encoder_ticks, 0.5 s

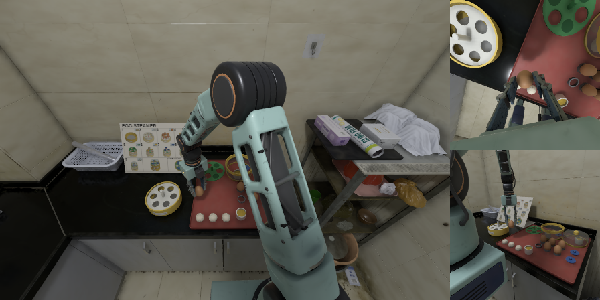R joints -21 37 12 104 -11 41 0, 456 245 136, 0 -1 -100, 62 -78 1, 41. Torso joints 384. Base. Camera 4 133 763, 75 -2 -66, -2 -100 0
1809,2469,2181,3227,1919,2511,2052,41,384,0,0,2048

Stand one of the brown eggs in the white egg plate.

1671,2546,2181,3072,1920,2587,2169,38,384,0,0,2048
